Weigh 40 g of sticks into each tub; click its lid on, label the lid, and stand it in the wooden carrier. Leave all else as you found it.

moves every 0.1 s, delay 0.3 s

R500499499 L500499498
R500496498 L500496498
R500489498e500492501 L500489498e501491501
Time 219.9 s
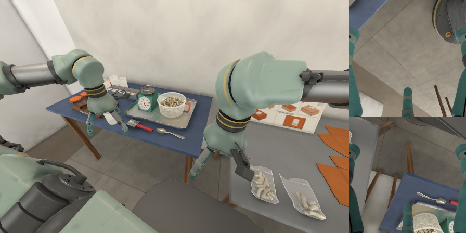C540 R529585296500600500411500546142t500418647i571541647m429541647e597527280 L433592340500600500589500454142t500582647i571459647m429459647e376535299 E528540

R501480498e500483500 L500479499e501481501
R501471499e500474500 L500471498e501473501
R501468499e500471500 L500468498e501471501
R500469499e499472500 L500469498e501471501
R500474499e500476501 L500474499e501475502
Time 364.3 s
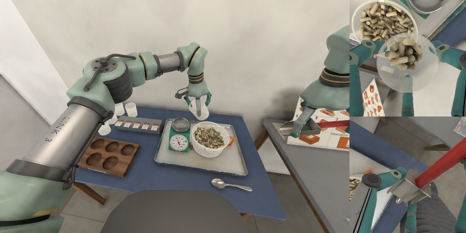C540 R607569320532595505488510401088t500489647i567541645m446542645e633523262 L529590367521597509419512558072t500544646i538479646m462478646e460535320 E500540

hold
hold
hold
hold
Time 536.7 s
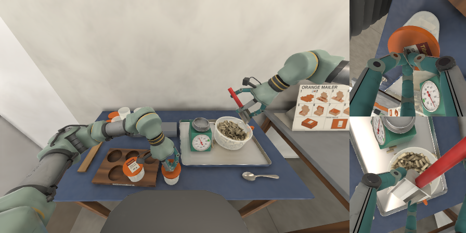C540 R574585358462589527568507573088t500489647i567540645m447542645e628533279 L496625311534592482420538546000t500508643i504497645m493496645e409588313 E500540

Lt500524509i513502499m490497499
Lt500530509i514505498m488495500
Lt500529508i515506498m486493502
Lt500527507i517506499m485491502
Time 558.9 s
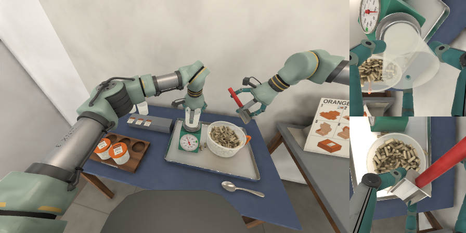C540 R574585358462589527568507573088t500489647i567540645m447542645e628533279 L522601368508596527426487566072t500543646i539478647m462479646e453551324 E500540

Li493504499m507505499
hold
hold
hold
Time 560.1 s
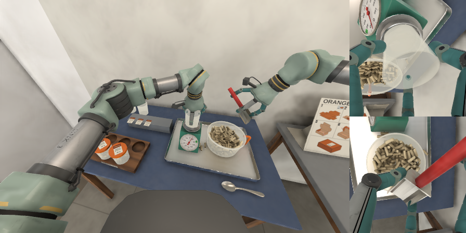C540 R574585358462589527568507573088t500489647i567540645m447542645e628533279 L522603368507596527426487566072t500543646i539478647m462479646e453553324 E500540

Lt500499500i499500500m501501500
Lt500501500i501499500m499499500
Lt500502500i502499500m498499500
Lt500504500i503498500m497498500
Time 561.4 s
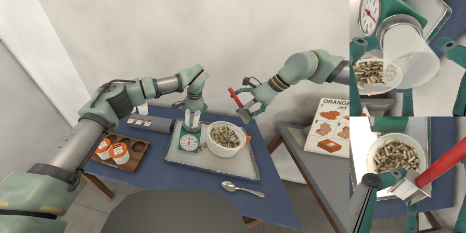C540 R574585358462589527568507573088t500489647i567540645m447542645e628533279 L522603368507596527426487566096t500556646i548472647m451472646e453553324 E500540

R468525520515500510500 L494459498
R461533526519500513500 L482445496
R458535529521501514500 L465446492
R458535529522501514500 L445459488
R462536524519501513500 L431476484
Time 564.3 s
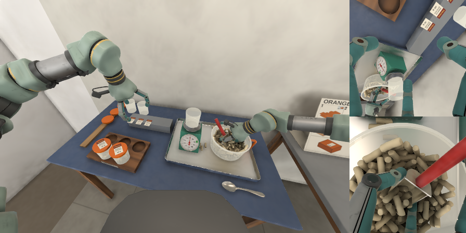C540 R567633355460586532568504573090t500489647i570541644m447542645e629552285 L455580353508596527426487566096t500556646i548472647m451472646e391541304 E500540

R501482497487501491500
R498481501486500491500
R496480504485500490500
R494480506485500489500
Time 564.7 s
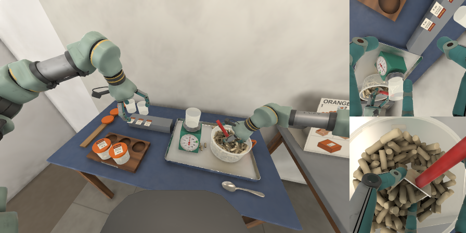C540 R569630351467592522569507572089t500489647i568540644m447542645e628550285 L455580353507596527426487566096t500556646i548472647m451472646e391541304 E500540

R493479509483500487500
R490479512480500486500e449486543
R487480517478500484500e436491549
R487480519478506486500e436501546
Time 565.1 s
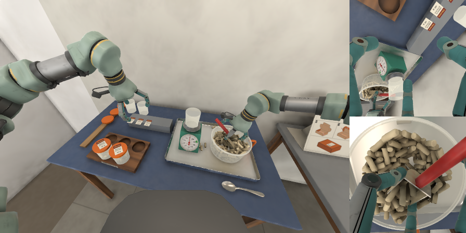C540 R569624352477597506570512571089t500489647i568540644m447542645e620542294 L455580353507596527426487566096t500556646i548472647m451472646e391541304 E500540

R494480516480520490500e450505534
R503479511483534494500
R510478507486544496500
R513480506488546497500e491510507
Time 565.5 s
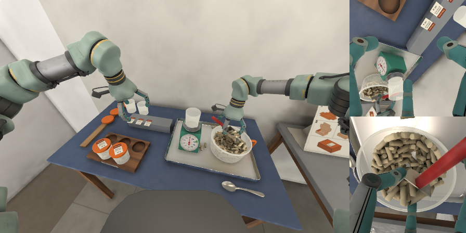C540 R566618357494598482573516566089t500489647i568540644m447542645e602538308 L455580353507596527426487566096t500556646i548472647m451472646e391541304 E500540

R515483505490547498500e501513503
R515487504493548499500e514513495
R517490502496548499500
R518493500499549499500
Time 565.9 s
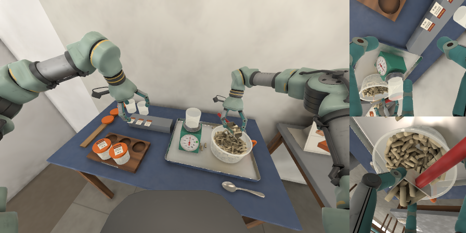C540 R568611360488594468595520525089t500489647i568540644m447542645e595540312 L455580353508596527426487566096t500556646i548472647m451472646e391541304 E500540

R520494498500548500500
R520495496500549501500
R520495493499549502500
R519496491498549503500
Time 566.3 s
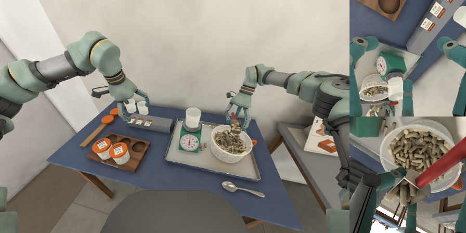C540 R573608362472592473593519469089t500489647i568540644m447542645e603542308 L455580353508596527426487566096t500556646i548472647m451472646e391541304 E500540

R519496490498549504500
R516496491498543504500
R510496493499528502500
R504497496
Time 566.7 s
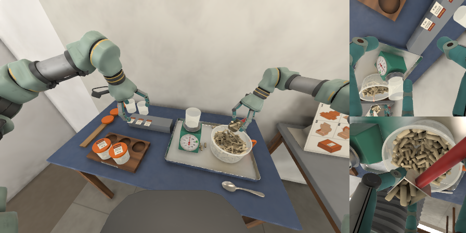C540 R579606361460591492561520423089t500489647i568540644m447542645e618544297 L455580353508596527426487566096t500556646i548472647m451472646e391541304 E500540

hold
hold
hold
R499498499500500500500
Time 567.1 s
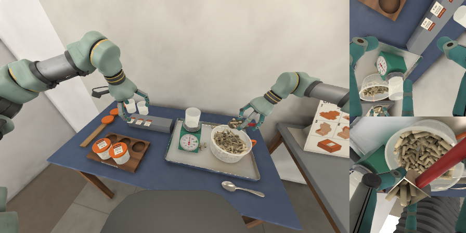C540 R583606360457590507527520406089t500489647i568540644m447542645e626546287 L455580353507596527426487566096t500556646i548472647m451472646e391541304 E500540

hold
R496497500
R485493505500499500500
R472488512500498500500
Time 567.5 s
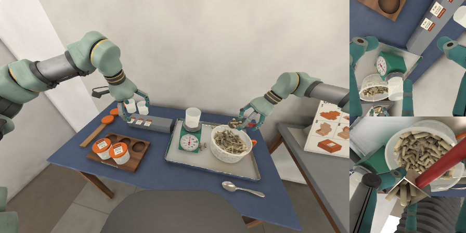C540 R584606360457590507527520406089t500489647i568540644m447542645e627546287 L455580353507596527426487566096t500556646i548472647m451472646e391541304 E500540

R458482519500496499500e471487531
R449478523500496499500e464485536
R443476525500495499500e457483539
R442475526500496500500
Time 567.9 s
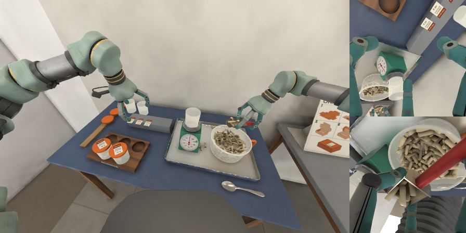C540 R580604362457590507527520406089t500489647i568540644m447542645e624546289 L455580353507596527426487566096t500556646i548472647m451472646e391541304 E500540

R442475526500495500500
R444476525500496500500
R449479522501496500500
R457481518502496497500
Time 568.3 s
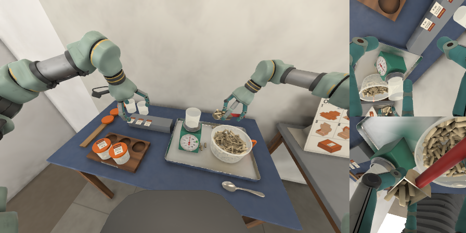C540 R562597370457590504532519407089t500489647i568540644m447542645e612540301 L455580353507596527426487566096t500556646i548472647m451472646e391541304 E500540

R467483510505495486500
R475483504509494474500
R481483498513495465500
R484484494514497461500
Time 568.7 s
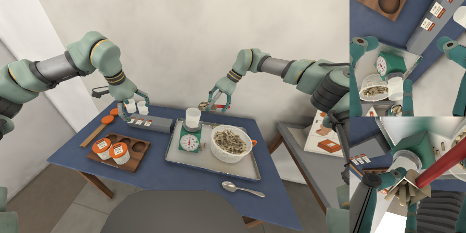C540 R545590378457590502537519409089t500489647i568540644m447542645e597537311 L455580353507596527426487566096t500556646i548472647m451472646e391541304 E500540

R487485493514499461500
R488486494514500464500
R491487496512500469500
R493489496510500474500
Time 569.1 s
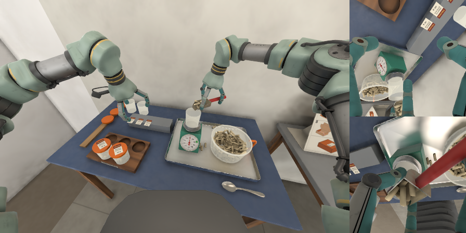C540 R538586379490599512548515414089t500489647i568540644m447542645e582524312 L455580353507596527426487566096t500556646i548472647m451472646e391541304 E500540

R494490496508500478500
R494491495507500481500
R492492495507500482500
R492492495506500483500e468500501
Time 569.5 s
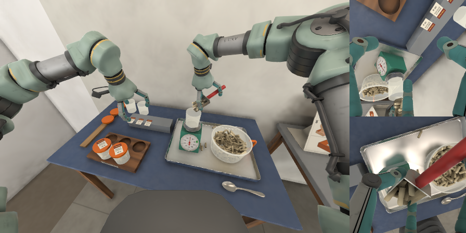C540 R536582378528592526553508416089t500489647i568540644m446542645e566513311 L455580353508596527426487566096t500556646i548472647m451472646e391541304 E500540

R494495496504500488500
R497497497502500494500
hold
hold
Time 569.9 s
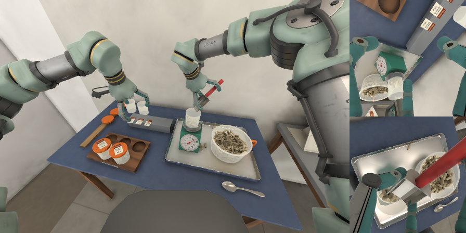C540 R533579378547581534554503416089t500489647i568540644m446542645e554510310 L455580353508596527426487566096t500556646i548472647m451472646e391541304 E500540

hold
hold
R502499498
R503499498
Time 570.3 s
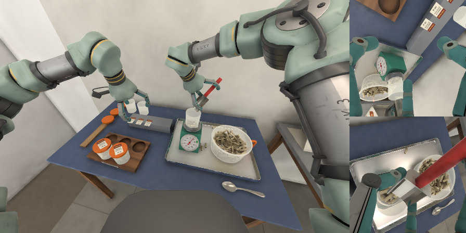C540 R533578377552578535555502416089t500489647i568540644m446542645e552510310 L455580353508596527426487566096t500556646i548472647m451472646e391541304 E500540

hold
R503499498
hold
hold
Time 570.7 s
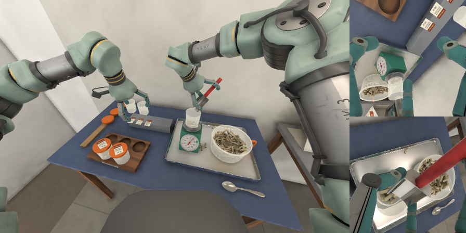C540 R533578377552578535555502416089t500489647i568540644m446542645e552510310 L455580353508596527426487566096t500556646i548472647m451472646e391541304 E500540

hold
R507489495
R515481491500502500500
R531486482500511499500e519494495
R544501473500521499500e525503500
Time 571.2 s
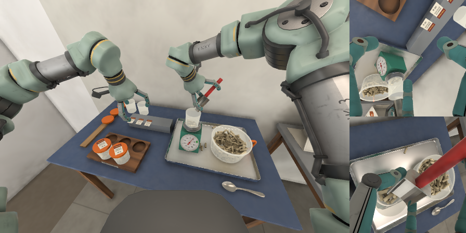C540 R533578377552578535555502416089t500489647i568540644m446542645e552510310 L455580353508596527426487566096t500556646i548472647m451472646e391541304 E500540

R555517468500527498500e533512505
R559523466500527498500e538516506
R560525466499526498500e540516504
R560525465499526498500e543519503
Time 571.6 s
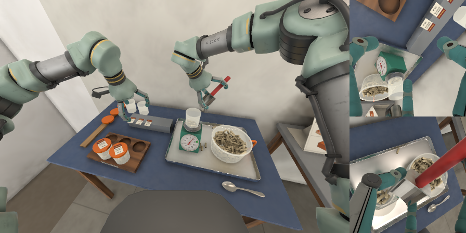C540 R541575372555578530546501411089t500489647i568540644m446542645e558507308 L455580353508596527426487566096t500556646i548472647m451472646e392541304 E500540

R560525464499526498500e544521502
R561526464500526498500e546523500
R561526465500526498500e548527497
R560526466500526498500e546527494
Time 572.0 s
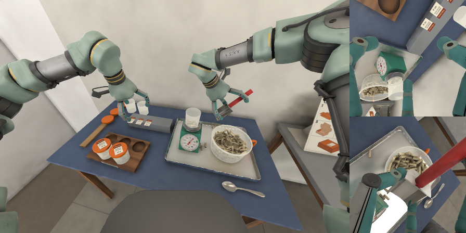C540 R561583361563577511516501401089t500489647i568541644m446542645e572512309 L455580353508596527426487566096t500556646i548472647m451472646e391541304 E500540

R558526466499527498500e542527493
R555525468499527497500
R543525475499520498500
R528526483
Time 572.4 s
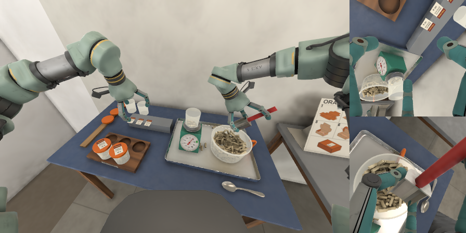C540 R582592349565575491486501401089t500489647i568541644m446542645e589520307 L455580353508596527426487566096t500556646i548472647m451472646e391541304 E500540

R508533494
R495541502
R486546508
R484545510500500499500
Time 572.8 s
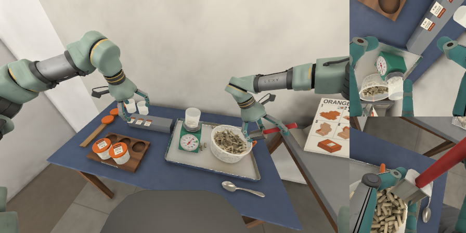C540 R598602339562574474461500408089t500489647i568541644m446542645e601527304 L455580353508596527426487566096t500556646i548472647m451472646e391541304 E500540

R482538511498500496500
R482530510496500493500
R484525507498500496500
R488524504502500502500
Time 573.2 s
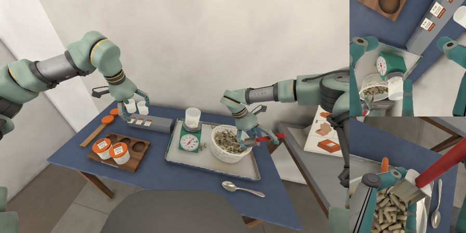C540 R595616341562573473461500408089t500489647i568541644m446542645e599538310 L455580353508596527426487566096t500556646i548472647m451472646e391541304 E500540

R490522504504500506500
R490519505504500505500
R486513508503500505500
R483507511504499505500
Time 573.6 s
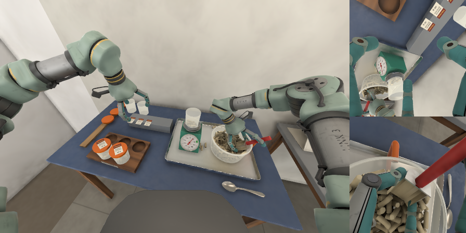C540 R590626344566570472461499408089t500489647i568541644m446542645e591546316 L455580353508596527426487566096t500556646i548472647m451472646e391541304 E500540

R481503512505497507500
R481502512506495507500
R481501512506494508500 L500499499
R481500511506494509500
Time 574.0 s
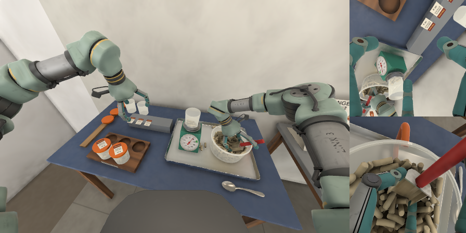C540 R585632347561575474461500408089t500489647i568541644m447542645e590550317 L455580353507596527426487566096t500556646i548472647m451472646e391541304 E500540

R481499511507494510500
R483497509507495511500
R486494508507497510500
R487490507506498510500
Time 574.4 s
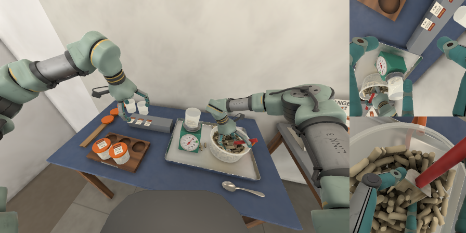C540 R579633351555581483466503406089t500489647i568541644m447542645e590551317 L455580353507596527426487566096t500556646i548472647m451472646e391541304 E500540

R489487506506499510500
R491484504507500512500
R496482501508500513500
R500481499509501515500
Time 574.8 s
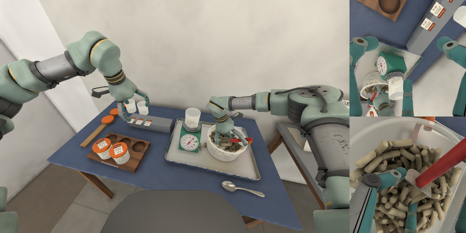C540 R574632355547588490470506405090t500489647i570541644m447542645e593551316 L455580353507596527426487566096t500556646i548472647m451472646e391541304 E500540

R504480497509500515500
R506480495509500517500
R510481493510500519500
R513481491512500523500
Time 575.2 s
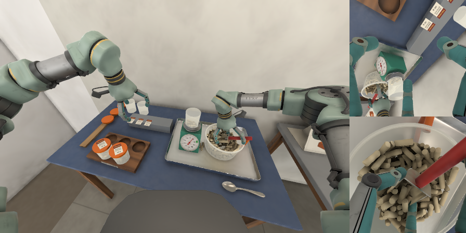C540 R572627355534594498469509405089t500489647i568541644m447542645e601549311 L455580353508596527426487566096t500556646i548472647m451472646e391541304 E500540

R519482489514500525500
R521481488514498525500
R517480495510488522500
R508478505505475518500
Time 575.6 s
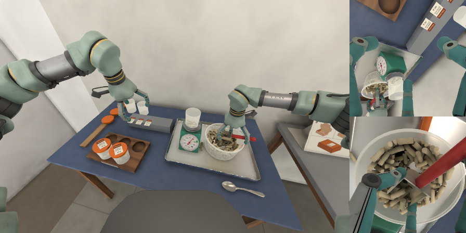C540 R574621354513599510467513407089t500489647i568541644m446542645e616550300 L455580353508596527426487566096t500556646i548472647m451472646e391541304 E500540

R501477515503465515500
R498477519502461513500
R498477519502461513500
R498478517502463512500
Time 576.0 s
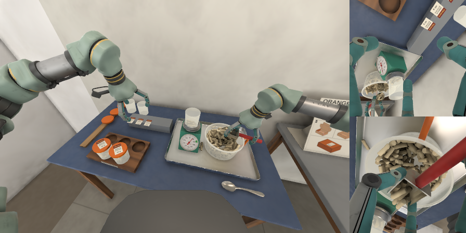C540 R579615353484596521474517405089t500489647i568541644m446542645e630555284 L455580353507596527426487566096t500556646i548472647m451472646e390541305 E500540

R498483511502474509500
R498490505502486505500
hold
hold
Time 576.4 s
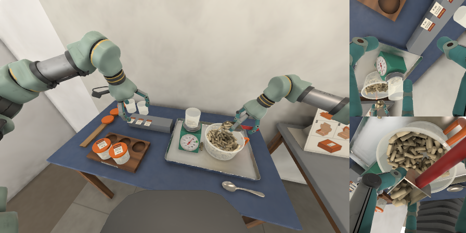C540 R578608359462592511515517403089t500489647i568541644m446542645e627554287 L455580353507596527426487566096t500556646i548472647m451472646e391541304 E500540

hold
R499499499500500499500
hold
R499498499
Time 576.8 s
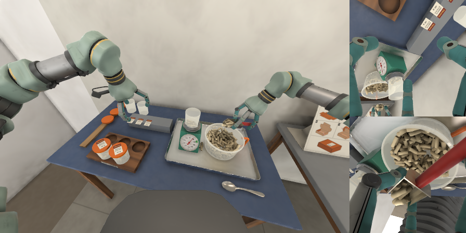C540 R578606361457590507526520405089t500489647i568541644m446542645e626554289 L455580353507596527426487566096t500556646i548472647m451472646e391541304 E500540

R494491501
R487483505500499500500
R473477512500497500500
R460476519500495499500
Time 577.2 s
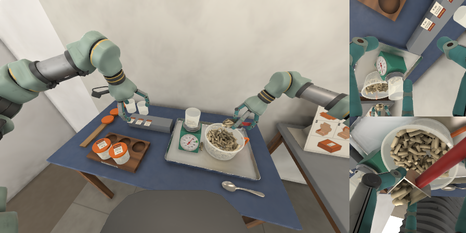C540 R577606361457590507526520405089t500489647i568541644m446542645e626554290 L455580353507596527426487566096t500556646i548472647m451472646e391541304 E500540

R450477524500494499500
R446479526500494499500
R446480526500495500500
R446480525500495500500
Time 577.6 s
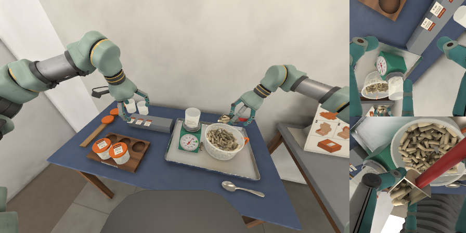C540 R570600365457590506528520406089t500489647i568541644m446542645e621551295 L455580353507596527426487566096t500556646i548472647m451472646e391541304 E500540

R452482523500495500500
R458484519501496499500
R467485513504495489500
R474485505509494477500
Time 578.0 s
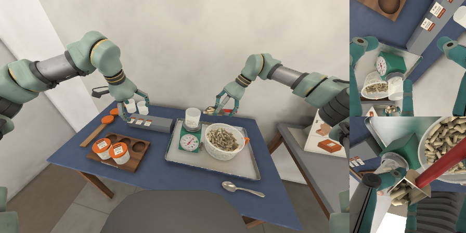C540 R553594374457590502535519408089t500489647i568541644m446542645e606547307 L455580353507596527426487566096t500556646i548472647m451472646e391541304 E500540

R480483499512494466500
R484484495514496462500
R486484494515499462500
R487485494515500463500
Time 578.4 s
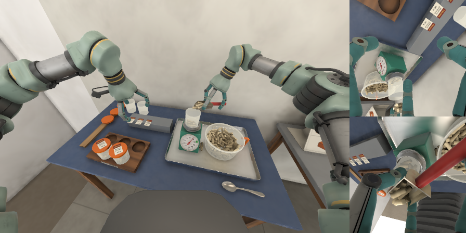C540 R540589379467594503542518411089t500489647i568541644m446542645e592541314 L455580353507596527426487566096t500556646i548472647m451472646e391541304 E500540

R490487495513500467500
R492489496510500472500
R494490496508500478500
R493491495507500481500
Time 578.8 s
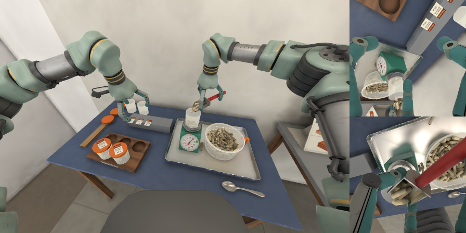C540 R537585379504598517551512415089t500489647i568541644m446542645e579527315 L455580353508596527426487566096t500556646i548472647m451472646e391541304 E500540

R492491494507500482500
R491492495507500482500
R493494496505500486500
hold
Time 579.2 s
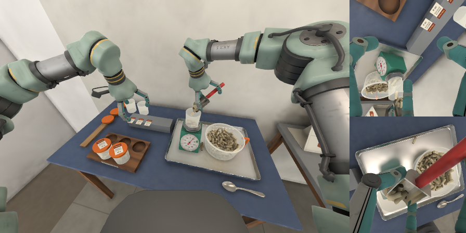C540 R535581378537588530554505416089t500489647i568541644m446542645e566519314 L455580353508596527426487566096t500556646i548472647m451472646e391541304 E500540

R500498498
hold
hold
hold
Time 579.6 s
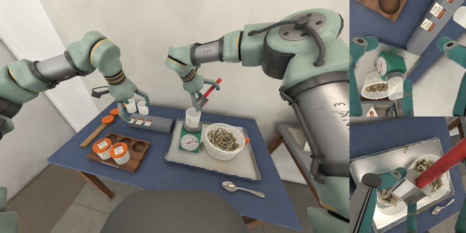C540 R532579377552578535555501416089t500489647i568541644m446542645e556516313 L455580353508596527426487566096t500556646i548472647m451472646e392541304 E500540

hold
hold
R501482498499500504500
R502466498498498507500
